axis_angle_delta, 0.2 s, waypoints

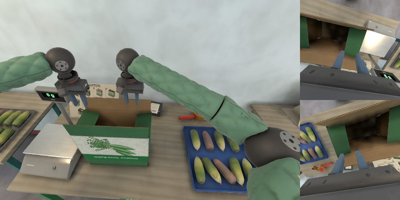R 846 -62 477, 0 0 -100, 1 100 0, 35. L 815 168 482, 1 0 -100, 1 100 0, 35. Base. Camera 388 -159 915, 74 2 -68, 5 -100 2

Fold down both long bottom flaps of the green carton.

right position: -0.6 0.9 2.1
left position: -1.9 0.8 1.6; rotation: -0.01 0.99 0.16 0.5
base: 0.0 0.0 0.0
